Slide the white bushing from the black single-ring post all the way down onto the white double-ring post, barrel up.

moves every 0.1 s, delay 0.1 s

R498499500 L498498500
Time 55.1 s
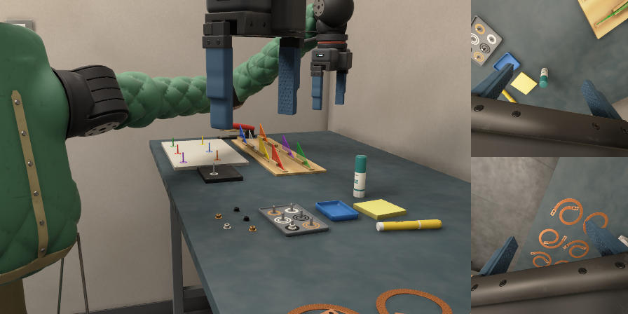C513 R508517367500600500560500580110e414479285 L557532511500600500560500580110e496531606

L497500495
L494502487
L490504478e513501491
L486507471e516500489
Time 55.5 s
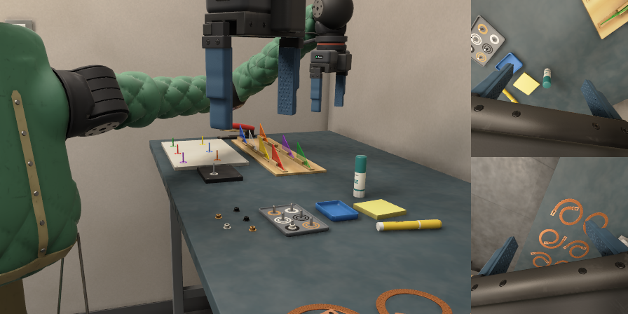C513 R508517368500600500560500580110e414479285 L556533508500600500560500580110e497531606

L484509463e519496486
R499498500 L481511457500500500460e522488484
L480511455500500500460
L480512455500500500460
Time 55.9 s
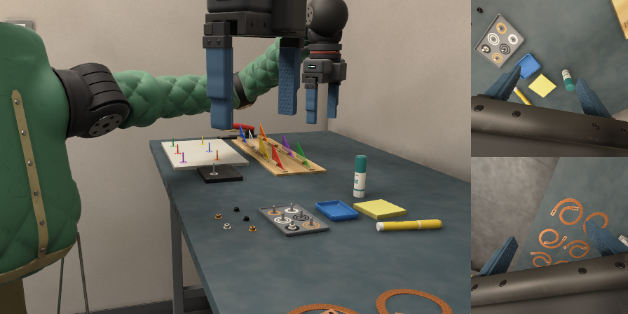C513 R508517367500600500560500580110e414478285 L549538491500600501560500580078e504529600

L480513454499500500460
L481514455499500500469
L480517455
L481518456e524469475
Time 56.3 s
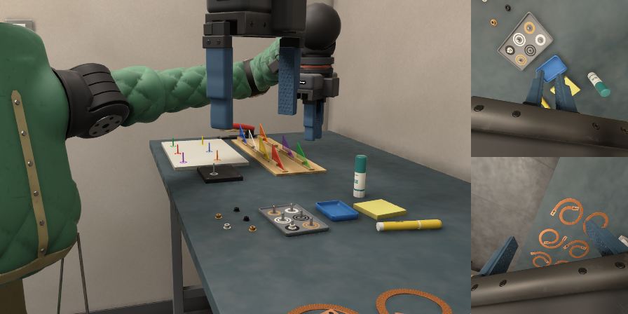C513 R508517367500600500560500580110e414478285 L541544472500600501560499580019e514519592

L481521457e524466471
L483523460
L485526467
L489526475
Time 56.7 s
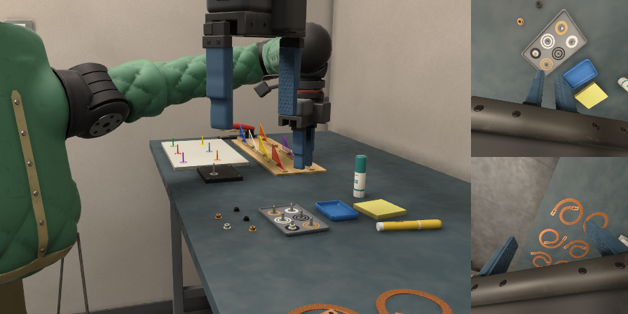C513 R508517367500600500560500580110e414478285 L534554454500600501560499580019e524506581

L492524483e512486481
L495520490e507487488
L496514495e505494492
L497508498
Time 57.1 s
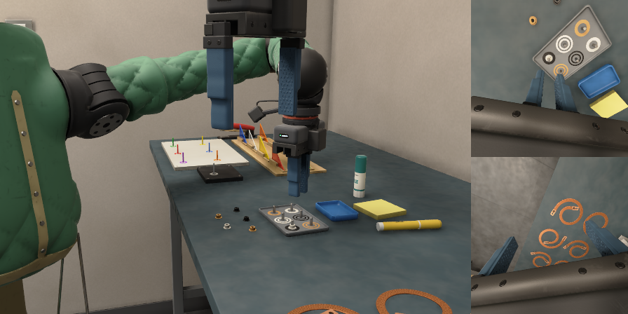C513 R508517367500600500560500580110e414478285 L531566448500600500560500580019e529499573

L499503499
hold
hold
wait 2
L498498500
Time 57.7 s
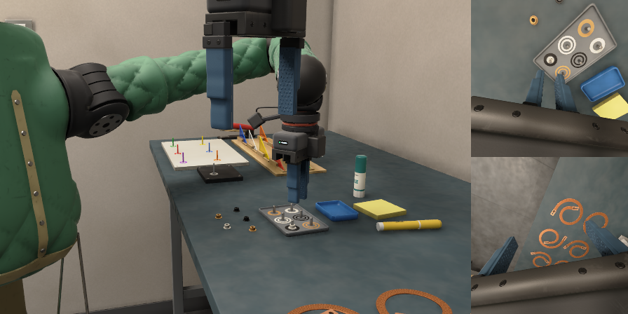C513 R508517367500600500560500580110e414478285 L531567447500600500560500580019e529500573

L497497500
hold
L498497500
hold
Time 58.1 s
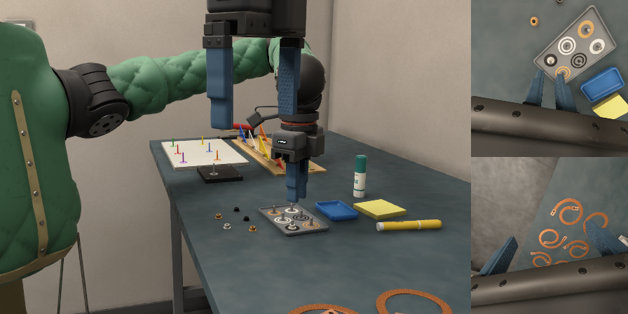C513 R508517368500600500560500580110e414478285 L531566448500600500560500580019e529500573

L499498500
L499499500
L498503501
L497508502
L496514502
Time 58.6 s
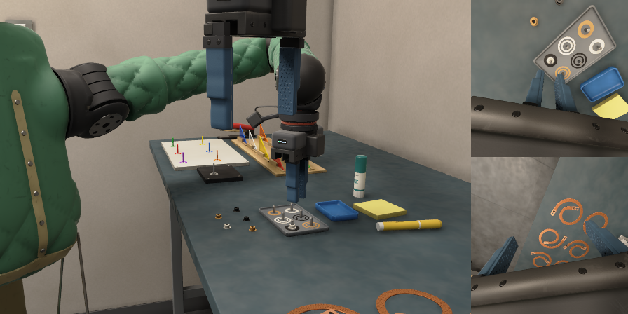C513 R508517367500600500560500580110e414478285 L531567448500600500560500580019e529500573

L496517503
L496518502e502496496
L497517501e503495494
L498512501e503498495
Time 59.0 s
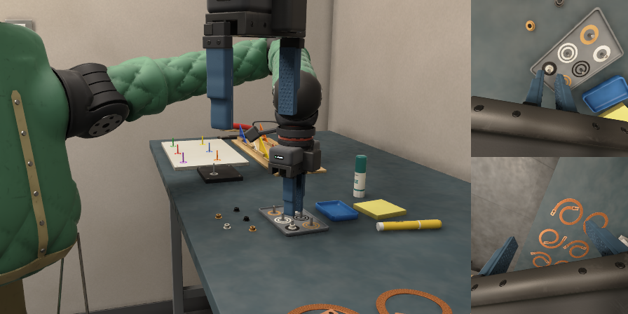C513 R508517368500600500560500580110e414478285 L529576449500600500560500580019e529500573

L498510501
L499507500
L499503500
hold
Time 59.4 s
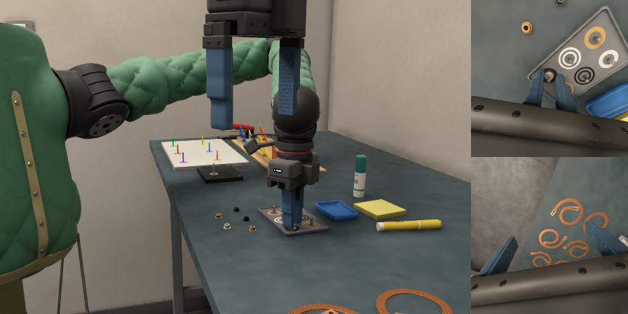C513 R508517368500600500560500580110e414478285 L529580449500600500560500580019e529501573

hold
L498498499500500500482
hold
L499499500
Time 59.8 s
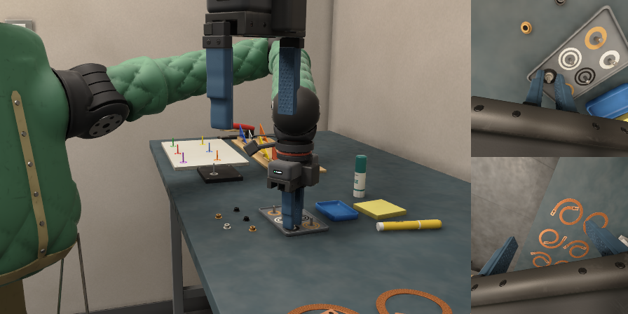C513 R508517368500600500560500580110e414478285 L529580449500600500560500580009e530501572

hold
hold
hold
L499495500
L499491500
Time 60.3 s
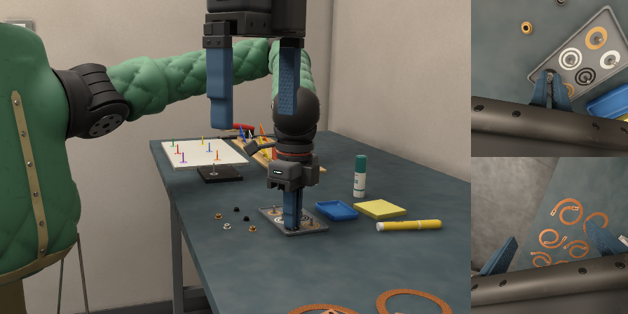C513 R508517367500600500560500580110e414478285 L529580449500600500560500580009e529501573

L499488500
L498487500
L498488500
L498490501
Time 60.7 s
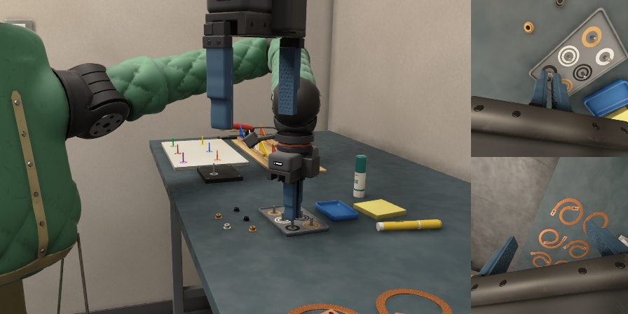C513 R508517368500600500560500580110e414478285 L529576449500600500560500580009e529500573

L497492506
L495493511
L493495516
L493498519
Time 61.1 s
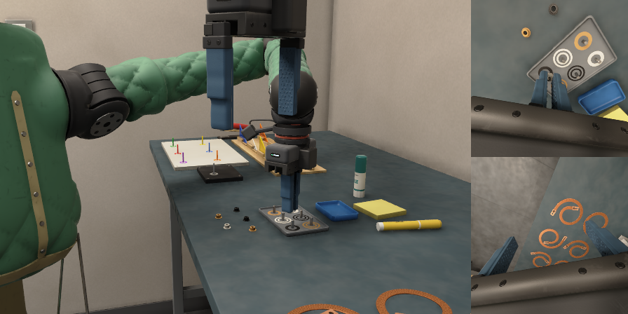C513 R508517368500600500560500580110e414478285 L528573453500600500560500580009e525503579

L493502517
L494504511
L497504506
L498503502
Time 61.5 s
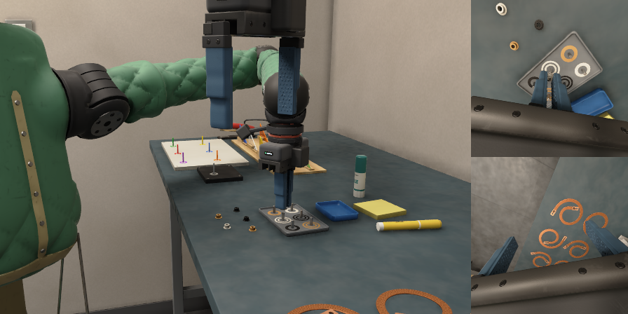C513 R508517367500600500560500580110e414479285 L526575459500600500560500580009e521510584

hold
L499499500
hold
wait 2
L499500500
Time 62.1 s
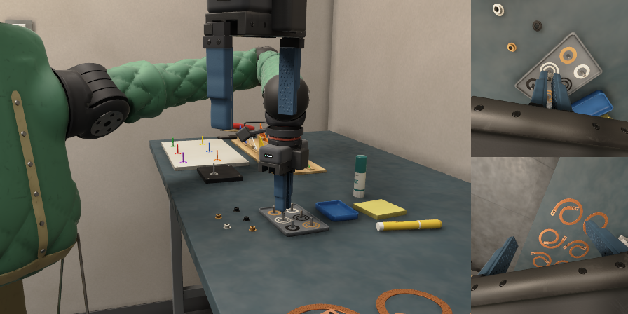C513 R508517368500600500560500580110e414478285 L526575459500600500560500580009e521510584

L499501500
L498501500
L498501500
hold
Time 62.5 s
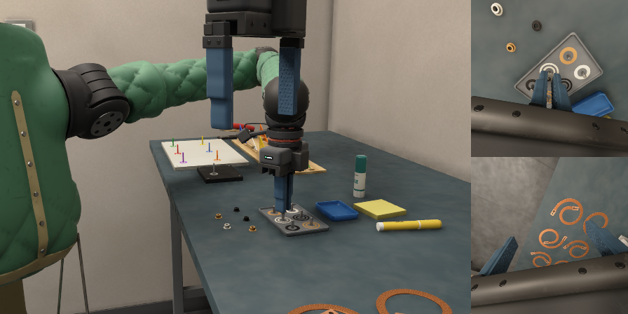C513 R508517367500600500560500580110e414478285 L526576459500600500560500580009e521510584

L499500500
hold
hold
hold
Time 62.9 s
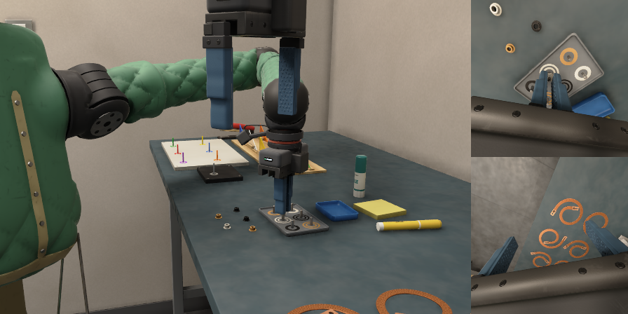C513 R508517367500600500560500580110e414478285 L526577459500600500560500580009e521510584

L499501500
L499504500
L499505500
L499505500
L498503500
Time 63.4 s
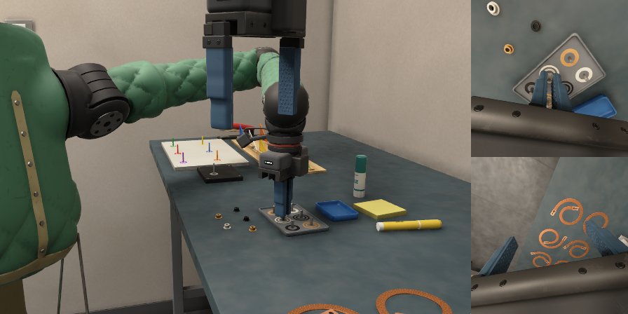C513 R508517367500600500560500580110e414478285 L526579459500600500560500580009e522511584

L498502500
hold
hold
L499499500500500500510
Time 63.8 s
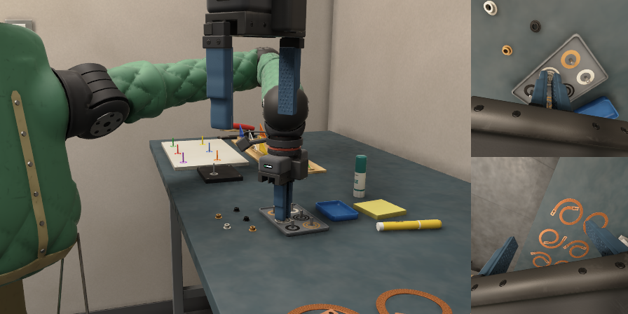C513 R508517368500600500560500580110e414478285 L526580459500600500560500580009e522511584

hold
hold
hold
L498497500
L498492500
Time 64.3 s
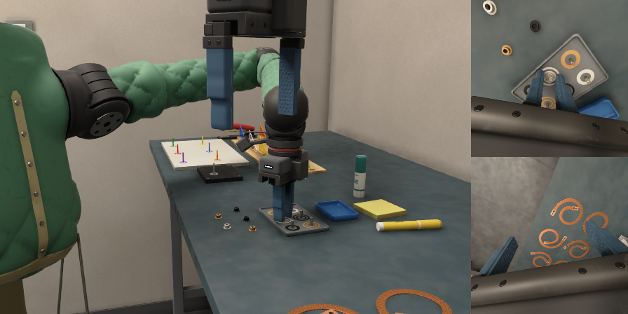C513 R508517367500600500560500580110e414479285 L526580459500600500560500580019e522511584

L499484500e501499499
L499474500e501498498
L499466499
L499460499
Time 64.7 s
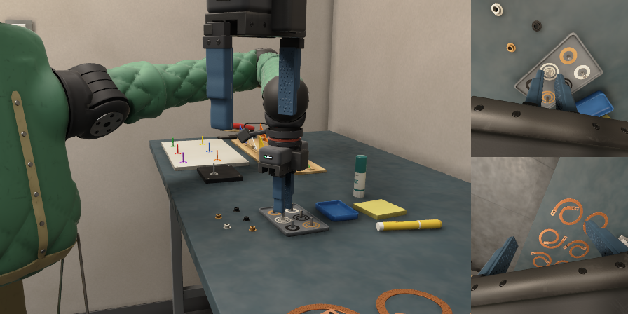C513 R508517368500600500560500580110e414478285 L526572459500600500560500580019e521510585

L499456500
L499465500
L499476500
L499488500
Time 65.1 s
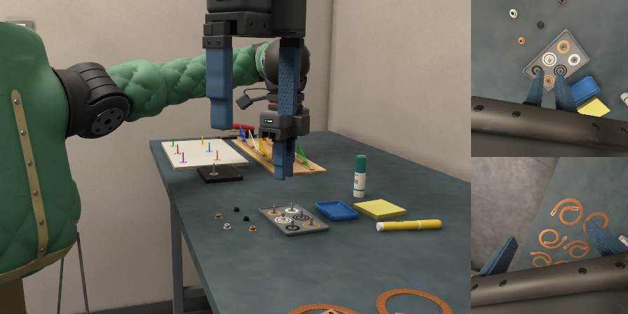C513 R508517367500600500560500580110e414478285 L526558459500600500560500580019e520507585

hold
hold
hold
L498498500
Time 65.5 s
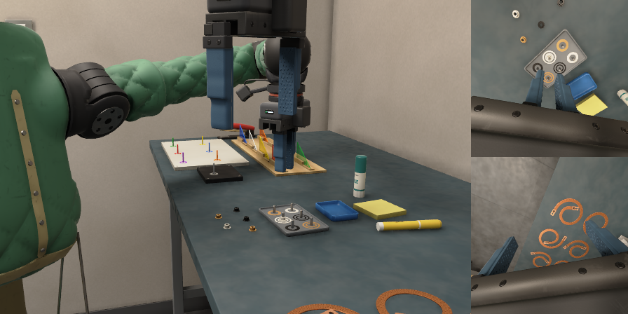C513 R508517368500600500560500580110e414478285 L526555459500600500560500580019e520506585

hold
hold
hold
hold
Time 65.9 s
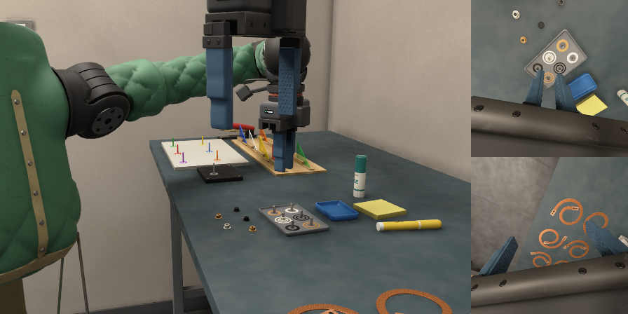C513 R508517367500600500560500580110e414478285 L526555459500600500560500580019e520506585

hold
hold
hold
hold
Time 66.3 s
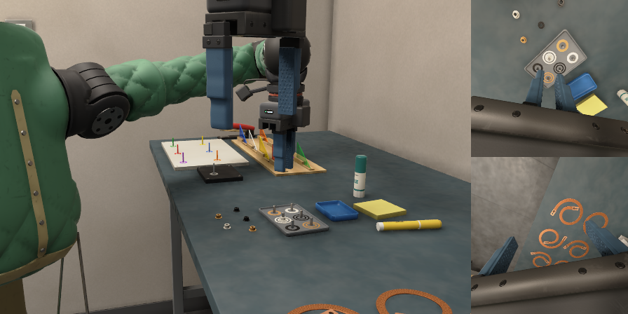C513 R508517367500600500560500580110e414478285 L526555459500600500560500580019e520506585

done
